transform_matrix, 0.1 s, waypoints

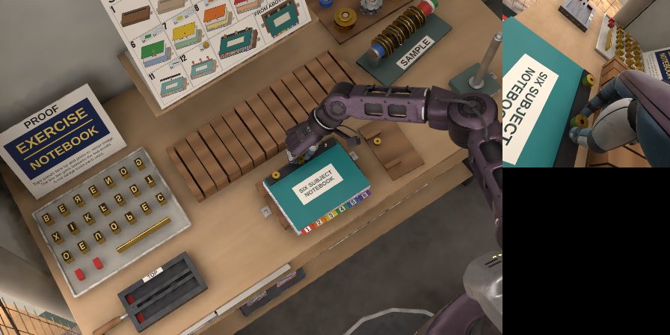R 570 -101 86, 0 2 -100, 30 95 2, 6, tips 14 29 104, 12 57 105, 6 37 58, -8 34 53, -18 33 47. Base. Camera 140 264 1413, 34 -18 -92, -64 -76 -9
matrix: -0.953 0.302 -0.001 0.570 0.302 0.953 0.019 -0.101 0.007 0.018 -1.000 0.086; gripper: 0.006; thumb: 0.014 0.029 0.104; index: 0.012 0.057 0.105; middle: 0.006 0.037 0.058; ring: -0.008 0.034 0.053; little: -0.018 0.033 0.047
base: 0.000 0.000 0.000

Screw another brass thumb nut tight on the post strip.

matrix: -0.953 0.303 -0.001 0.570 0.303 0.953 0.019 -0.101 0.007 0.017 -1.000 0.086; gripper: 0.009; thumb: 0.005 0.028 0.104; index: 0.021 0.058 0.105; little: -0.017 0.033 0.046
